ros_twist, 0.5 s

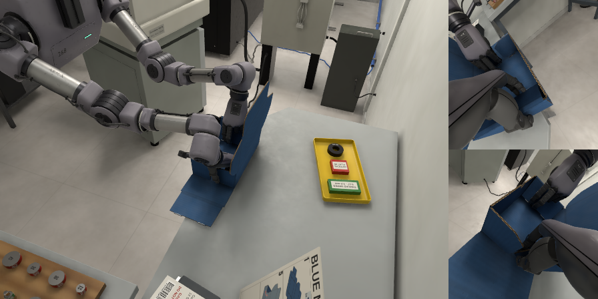R 664 -101 823, 11 -13 -99, -1 99 -13, 14, tips 16 41 123, 21 53 125, 5 87 126, -14 81 122, -32 66 111. L 615 117 846, -2 27 -96, -9 96 27, 57, tips 15 -24 124, 25 -94 126, 5 -97 126, -11 -40 63, -27 -38 57. Base. Camera 982 -754 1695, -29 64 -71, 91 42 1

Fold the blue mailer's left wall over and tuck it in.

right_twist: {linear: {x: 0.000, y: 0.000, z: 0.000}, angular: {x: 0.00, y: 0.00, z: 0.00}}
right_gripper: {position: 0.000}
right_thumb: {thumb_x: 0.000, thumb_y: 0.000, thumb_z: 0.000}
right_index: {index_x: 0.000, index_y: 0.000, index_z: 0.000}
right_middle: {middle_x: 0.000, middle_y: 0.000, middle_z: 0.000}
right_ring: {ring_x: 0.000, ring_y: 0.000, ring_z: 0.000}
right_little: {little_x: 0.000, little_y: 0.000, little_z: 0.000}
left_twist: {linear: {x: 0.000, y: 0.006, z: 0.000}, angular: {x: 0.02, y: 0.00, z: 0.00}}
left_gripper: {position: 0.052}
left_thumb: {thumb_x: 0.000, thumb_y: 0.000, thumb_z: 0.000}
left_index: {index_x: 0.000, index_y: 0.002, index_z: -0.001}
left_middle: {middle_x: 0.000, middle_y: 0.004, middle_z: 0.000}
left_ring: {ring_x: 0.000, ring_y: 0.000, ring_z: 0.000}
left_little: {little_x: 0.000, little_y: 0.000, little_z: 0.000}
cmd_vel: {linear: {x: 0.000, y: 0.000}, angular: {z: 0.000}}
